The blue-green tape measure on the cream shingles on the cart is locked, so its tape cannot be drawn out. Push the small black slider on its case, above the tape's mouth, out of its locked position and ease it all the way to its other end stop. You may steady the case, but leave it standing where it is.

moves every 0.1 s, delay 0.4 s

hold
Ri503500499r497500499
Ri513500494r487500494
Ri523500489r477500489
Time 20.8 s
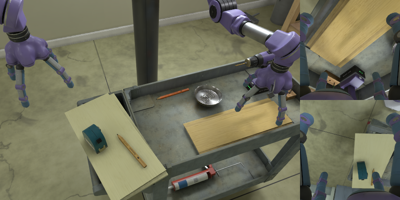C548 R401647404500600500598500482195t500390679i609500679m500609679r391500679 L613685411500600500405500467195t500610679i610500679m500390679r390500679

Ri526500486r474500486
Ri522500486r478500486
Ri515500488r485500488
Ri509500492r491500492
hold
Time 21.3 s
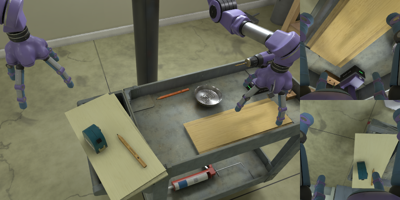C548 R401647404500600500598500482195t500390679i626500672m500609679r374500672 L613685411500600500405500467195t500610679i610500679m500390679r390500679

Rt500501500m500499500
R502500496498496499500t500512500m500488500
R506499489495490498500
R512498482491484496500t500511500m500489500
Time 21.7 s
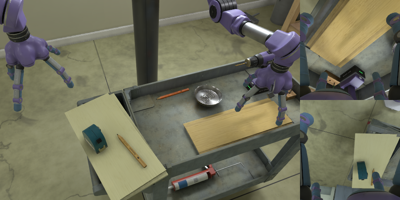C548 R401647404500600500598500482195t500390679i645500658m500609679r355500658 L613685411500600500405500467195t500610679i610500679m500390679r390500679

R516497477488479494500t500506499m500490499
R520496475486474493500t500505500m500489500
R524493473484472493500t500505500m500496500
R528490473482471493500t500507500m500496500
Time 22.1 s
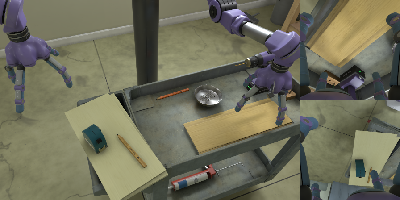C548 R403646400502600495600497492177t500402679i646500657m500598679r354500657 L613685411500600500405500467195t500610679i610500679m500390679r390500679

R529487474481471493500t500499500i500500501m500494500r500500501
R530484476480472493500t500509501i496500504m500477500r504500504
R531481477478473493500t500502500i500500501m500499500r500500501
R531478478477474494500t500503500m500499500
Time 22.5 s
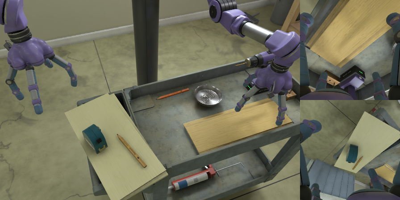C548 R413644389517596479595490530161t500408679i646500657m500589679r354500657 L614685411500600500405500467195t500610679i610500679m500390679r390500679

R529476479477476495500t500499499m500511499
R526475480477480495500
R521474481477483496500
R517474482477486497500m500502500
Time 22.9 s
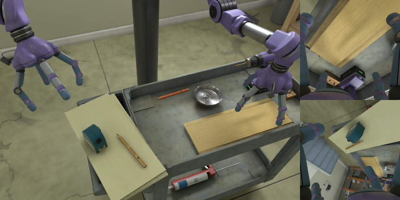C548 R426637379537585463574497568144t500414679i645500659m500578680r355500659 L613685411500600500405500467195t500610679i610500679m500390679r390500679

R514474481477488499500i502500498r498500498
R511475481477490500500
R506476481478493501500
R502478483480496502500
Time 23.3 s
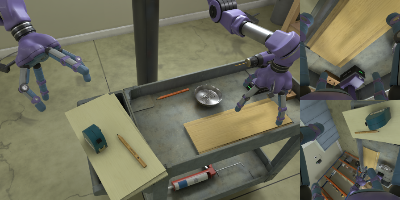C548 R437625371553569451552519583152t500414679i645500659m500585679r355500659 L613685411500600500405500467195t500610679i610500679m500390679r390500679

R499480484481498503500
R496483485483499505500
R494486486486500506500
R493487487487501506500
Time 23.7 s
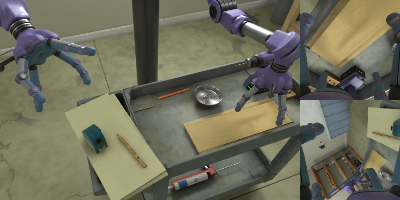C548 R441614363559553439541546579153t500414679i644500659m500586679r356500659 L613685411500600500405500467195t500610679i610500679m500390679r390500679

R490489486487502508500
R484491484486503511500
R481494485487504513500
R482498488490504512500
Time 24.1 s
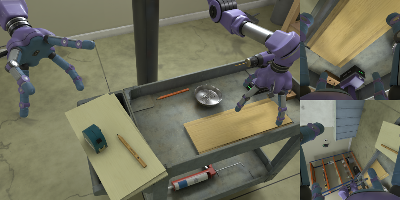C548 R439607356557542429535565567153t500414679i644500659m500586679r356500659 L613685411500600500405500467195t500610679i610500679m500390679r390500679

R484501491493504512500
R484503493496504513500
R484505496498504513500
R482508497499504515500
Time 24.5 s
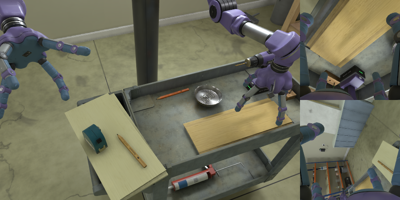C548 R432604350547536420526582552153t500414679i644500659m500586679r356500659 L613685411500600500405500467195t500610679i610500679m500390679r390500679

R481510498499503516500
R481513500501502518500
R480516502503501519500
R480519505505500520500
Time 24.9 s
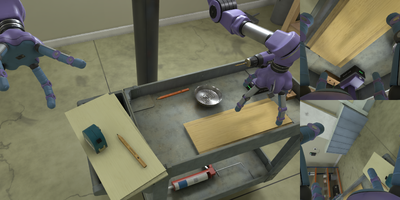C548 R426605347537538415514588545153t500414679i644500659m500586679r356500659 L613685411500600500405500467195t500610679i610500679m500390679r390500679

R481521509507498521500
R482523512509496522500
R483526517511493523500
R484529521514491524500
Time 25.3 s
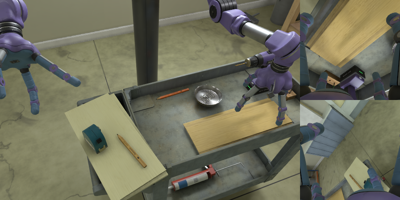C548 R417611347524547415492588547153t500414679i644500659m500586679r356500659 L614685411500600500405500467195t500610679i610500679m500390679r390500679

R487528524515489522500
R489525525515487520500
R493516518511490513500
R497507508505496506500
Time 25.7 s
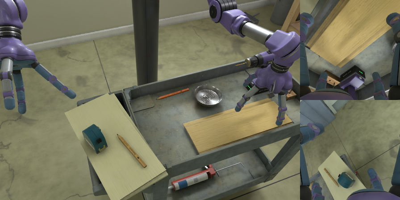C548 R409622353512564424461574555153t500414679i644500659m500586679r356500659 L614685411500600500405500467195t500610679i610500679m500390679r390500679

hold
hold
hold
hold
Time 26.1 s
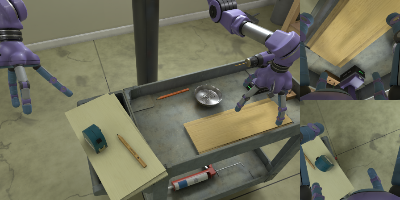C548 R405632362506577437437552558153t500414679i644500659m500586679r356500659 L613685411500600500405500467195t500610679i610500679m500390679r390500679

R501497513502497505500
R502495526504494510500
R501497530505493512500
R498501526505493512500
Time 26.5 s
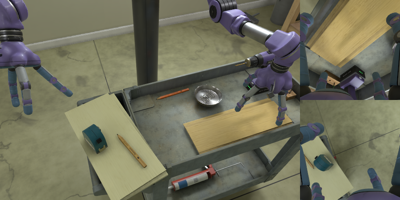C548 R405632362505578437437551558153t500414679i644500659m500586679r356500659 L613685411500600500405500467195t500610679i610500679m500390679r390500679

R494506520506493512500
R491511516505493511500
R494527510504496508500
R497545506
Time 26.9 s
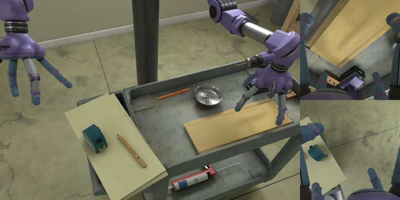C548 R404631371499581442426539555153t500414679i644500659m500586679r356500659 L613685411500600500405500467195t500610679i610500679m500390679r390500679

R498553506
R498551507500500500500
R497535505500500500500
R499515502501501501500
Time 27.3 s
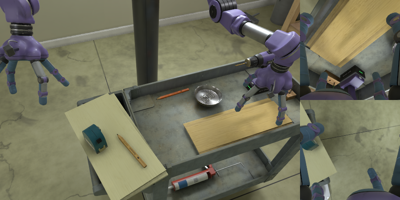C548 R402639377493584446418526551153t500414679i644500659m500586679r356500659 L613685411500600500405500467195t500610679i610500679m500390679r390500679

R504502499
R508501498502501501500
R507502499502501501500
R505501499502501501500
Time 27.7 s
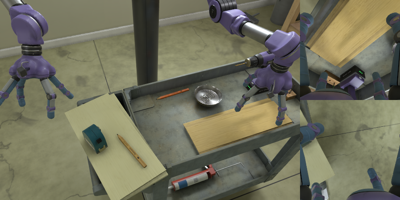C548 R400657379493584446418525551153t500414679i644500659m500586679r356500659 L613685411500600500405500467195t500610679i610500679m500390679r390500679

R506501499503501501500
R510502497503501502500
R516502496504502503500
R520501495504503504500
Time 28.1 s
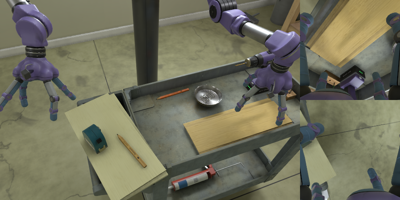C548 R403657379490585448418522553153t500414679i644500659m500586679r356500659 L613685411500600500405500467195t500610679i610500679m500390679r390500679

R523499495504503504500
R527499495505503504500
R530498494505503504500
R533498493505503504500
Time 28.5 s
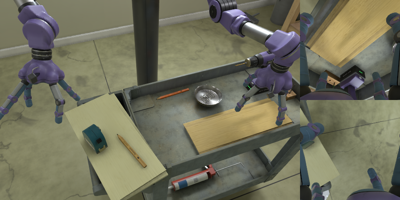C548 R408658378486587452419517556153t500414679i644500659m500586679r356500659 L613685411500600500405500467195t500610679i610500679m500390679r390500679

R536496492505503504500
R539496492506504506500
R553495488509505508500
R575492484511507511500
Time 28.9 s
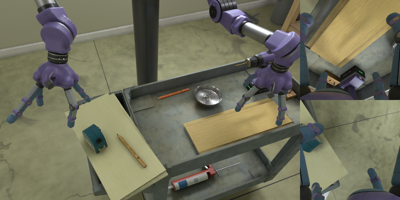C548 R419658376478588458421509560153t500414679i644500659m500586679r356500659 L614685411500600500405500467195t500610679i610500679m500390679r390500679

R598491479515510514500
R620490474519512518500
R637490470523515521500
R649492467526517524500
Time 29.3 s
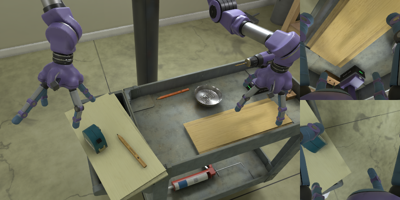C548 R422657375479589460421509561153t500414679i644500659m500586679r356500659 L613685411500600500405500468195t500610679i610500679m500390679r390500679

R654494465529519527500
R655497464531520529500
R655498463532521529500
hold
hold
R500500500500500500500
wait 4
R492493503
R484485506
R476476509
R472470511
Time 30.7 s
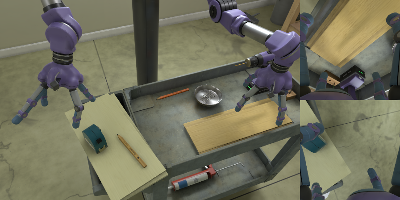C548 R422657375479589459421509561153t500414679i644500659m500586679r356500659 L613685411500600500405500467195t500610679i610500679m500390679r390500679

R469467511
R468467512
R471471510
R474475510
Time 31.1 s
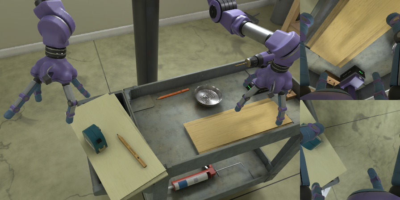C548 R416652378479589459421509560153t500414679i644500659m500586679r356500659 L613685411500600500405500467195t500610679i610500679m500390679r390500679

R477480509
R483489507
R489497505
R490500505
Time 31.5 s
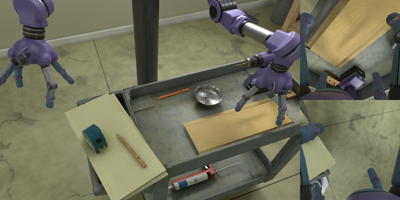C548 R403638382480589459421510560153t500414679i644500659m500586679r356500659 L613685411500600500405500467195t500610679i610500679m500390679r390500679

R488500505
R490500505
R496512502
R499534501
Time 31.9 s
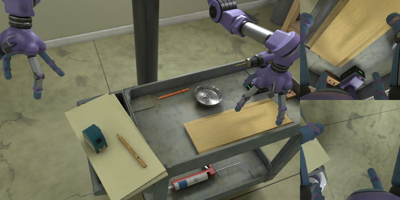C548 R396633385480589459421509560153t500414679i644500659m500586679r356500659 L613685411500600500405500467195t500610679i610500679m500390679r390500679

R499550501
R501556500
R503544499
R508528496501501501500
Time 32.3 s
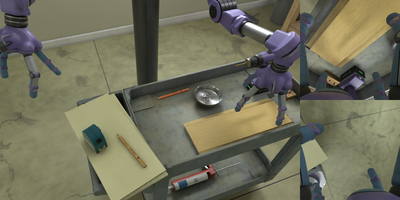C548 R393634386480589459421510560153t500414679i644500659m500586679r356500659 L613685411500600500405500467195t500610679i610500679m500390679r390500679

R509512495501501502500
R511502494501501503500
R514502493502502503500
R518502491503502503500
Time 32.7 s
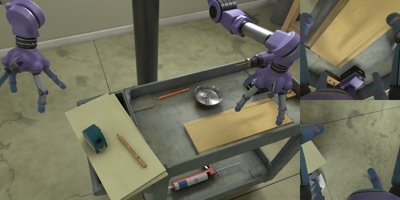C548 R393653386479589460421509560153t500414679i644500659m500586679r356500659 L613685411500600500405500467195t500610679i610500679m500390679r390500679

R521501491503502503500
R525500491502502503500
R530500490502502503500
R533499489503502504500
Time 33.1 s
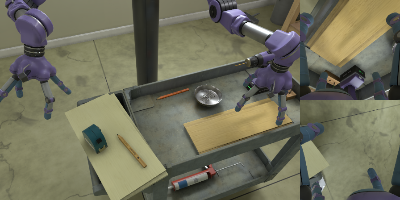C548 R397657384476590462422506562153t500414679i644500659m500586679r356500659 L613685411500600500405500467195t500610679i610500679m500390679r390500679

R536498489503502504500
R542497488503503504500
R546497487504503504500
R551496487504503505500
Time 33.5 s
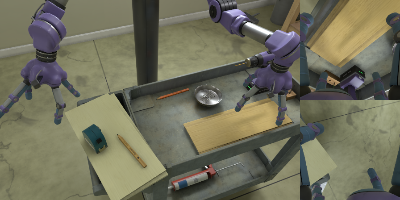C548 R407657380473590466423501564153t500414679i644500659m500586679r356500659 L613685411500600500405500467195t500610679i610500679m500390679r390500679

R554495487504503505500
R557495487505503505500
R556496487505503505500
R551498488505503506500
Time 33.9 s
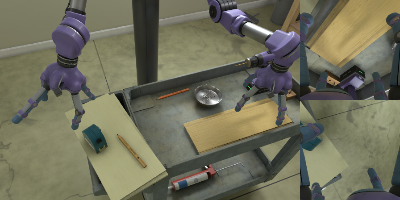C548 R424657376467590472426493566153t500414679i644500659m500586679r356500659 L613685411500600500405500467195t500610679i610500679m500390679r390500679

R543501490505503506500
R529505492505503505500
R514508495504503504500
R504506498503502502500
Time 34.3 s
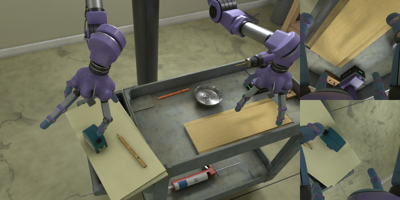C548 R447655371460589481430483569153t500414679i644500659m500586679r356500659 L613685411500600500405500467195t500610679i610500679m500390679r390500679

hold
R500500500
hold
hold
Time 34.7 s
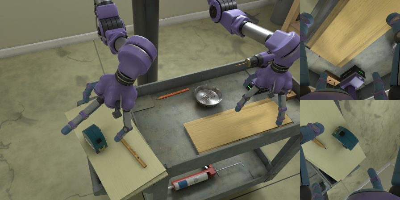C548 R460656368452587490435472571153t500414679i644500659m500586679r356500659 L613685411500600500405500467195t500610679i610500679m500390679r390500679

R496507499499500500500t500512500i502500498m500488500r498500498
R492516498
R486525497t500510500m500488500
R484530497t500505500m500488500
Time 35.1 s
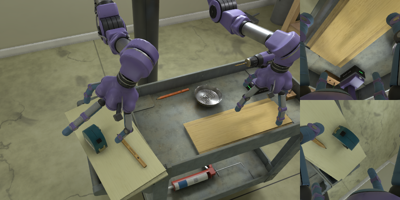C548 R460657368451587491436471571153t500414679i644500659m500586679r356500659 L613685411500600500405500467195t500610679i610500679m500390679r390500679

R485528497m500488500
R488522498t500504500m500488500
R491515498t500510500m500488500
R493513499t500512500m500488500
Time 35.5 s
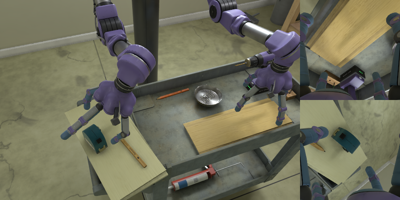C548 R457663367451587491436471571130t500425679i643500660m500575679r357500660 L613685411500600500405500467195t500610679i610500679m500390679r390500679

R495510499t500512500m500488500
R496506500t500512500m500488500
R498502500t500512500m500488500
Rt500512500m500488500
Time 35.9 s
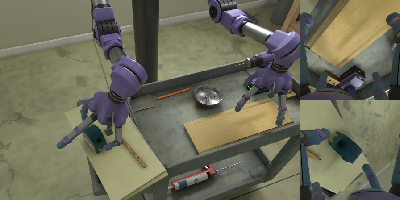C548 R452672366451587491436471571111t500431679i643500660m500561679r357500660 L613685411500600500405500467195t500610679i610500679m500390679r390500679

Rt500512500m500488500
Rt500512500m500488500
Rt500502499m500496498
Rt500506496i499500500m500488494r501500500
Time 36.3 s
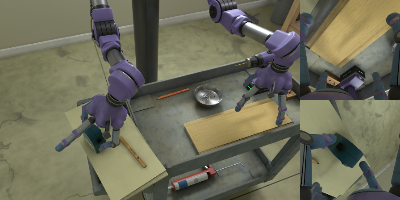C548 R450675366451587491436471571081t500447679i643500660m500547679r357500660 L613685411500600500405500467195t500610679i610500679m500390679r390500679

Rt500510494i495500504m500481490r505500504
Rt500512495i492500506m500481491r508500506
Rt500511497i494500505m499483493r506500505
Ri496500503r504500503
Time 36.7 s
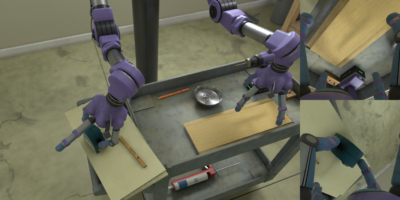C548 R450675366451587491436471571067t500455680i643500660m500541681r357500660 L614685411500600500405500467195t500610679i610500679m500390679r390500679

Ri498500501r502500501
Rm499482493
Ri498500501r502500501
Ri496500503r505500503
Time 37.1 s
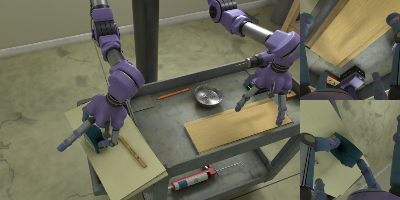C548 R450675366451587491436471571061t500457677i632500669m501538678r368500669 L613685411500600500405500467195t500610679i610500679m500390679r390500679

Ri494500503r506500503
Ri496500502r505500503
Ri499500500r504500502
Rt500505498i503500499m499491497r501500500
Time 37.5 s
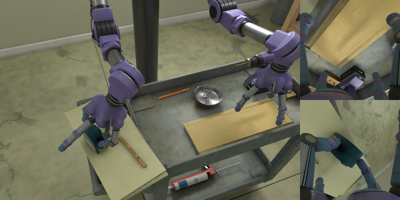C548 R450675366451587491436471571061t500457678i629500670m500538678r371500670 L613685411500600500405500467195t500610679i610500679m500390679r390500679

R501499500t500500499m500499500r498500499
Rt500498500m500502500
R501498500t500496500m500504500
R503494500499500500500t500489501i505500497m500514500r494500496
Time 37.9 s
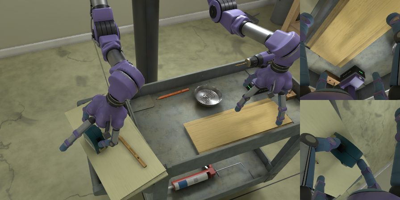C548 R450675366451587491436471571061t500457678i625500673m500538678r376500674 L613685411500600500405500467195t500610679i610500679m500390679r390500679

R506489501t500475500m500526500r487500491
R510482504497500500500t500469500i512500491m499533500r486500490
R514475507495500500500t500480500i509500493m499525500r487500490
R518468512493500499500i509500493r491500493
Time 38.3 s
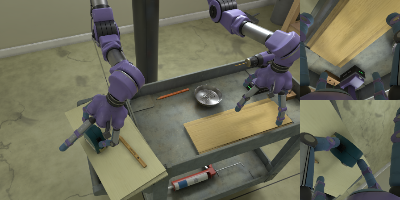C548 R450675366451587491436471571066t500454678i627500673m501540678r374500673 L613685411500600500405500467195t500610679i610500679m500390679r390500679

R520464517492500499500i509500492r494500495
R520463523490500499500i507500494m500502500
R519464528489500500500r499500499
R515470530490501500500i503500498r498500498
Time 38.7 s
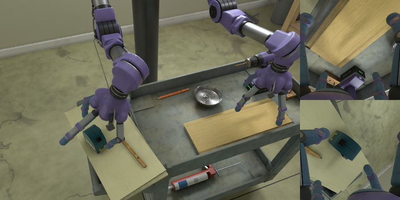C548 R454668367451586487435475572127t500425678i636500666m500571679r361500663 L613685411500600500405500467195t500610679i610500679m500390679r390500679

R511477527492501500500
R507486519495501500500
R503494509r497500497
R501499502
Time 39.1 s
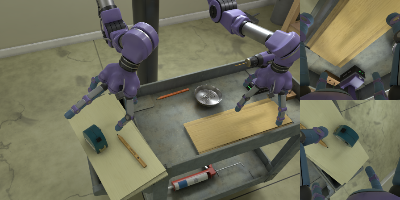C548 R462652376453584473434487574132t500424679i645500659m500576679r356500660 L613685411500600500405500467195t500610679i610500679m500390679r390500679

hold
Ri502500498
hold
hold
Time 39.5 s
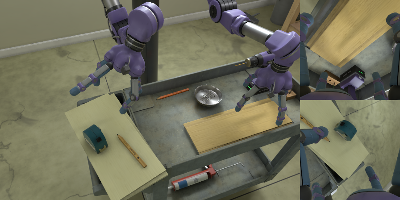C548 R465645384454582467435494576132t500424679i645500659m500576679r356500660 L614685411500600500405500467195t500610679i610500679m500390679r390500679

hold
hold
hold
hold
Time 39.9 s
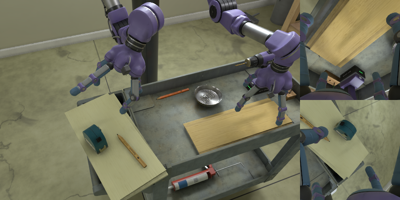C548 R466645384453582467435494576132t500424679i644500659m500576679r357500660 L613685411500600500405500467195t500610679i610500679m500390679r390500679

hold
hold
hold
hold
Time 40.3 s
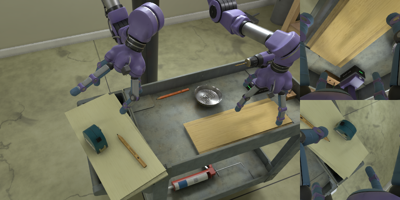C548 R466645384453582467435494576132t500424679i644500659m500576679r357500660 L613685411500600500405500467195t500610679i610500679m500390679r390500679

hold
hold
hold
hold
